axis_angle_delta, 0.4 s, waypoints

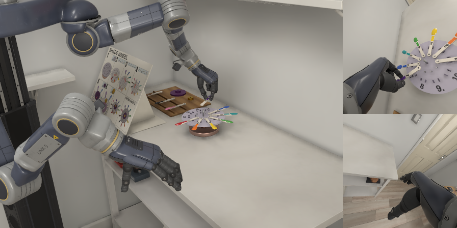R 568 -68 1009, 1 13 -99, 77 63 9, 96, tips 15 -12 123, 21 106 124, 4 106 125, -13 107 122, -28 104 102. L 272 646 908, -5 14 -99, -98 -20 2, 0, tips 15 -37 125, 16 -57 126, 6 -44 68, -9 -40 61, -20 -39 55. Base. Camera 1067 -600 1496, -57 71 -41, 80 60 -7

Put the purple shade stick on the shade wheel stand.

right rotation: 0.90 -0.42 -0.10 0.1
left position: 0.2 0.6 -1.4; rotation: 0.13 -0.15 0.98 7.2; thumb: 0.1 -0.7 -0.2; index: 0.1 0.7 -0.2; middle: 0.0 0.0 0.0; ring: 0.0 0.0 0.0; little: 0.0 -0.1 0.0
base: 0.0 0.0 0.0
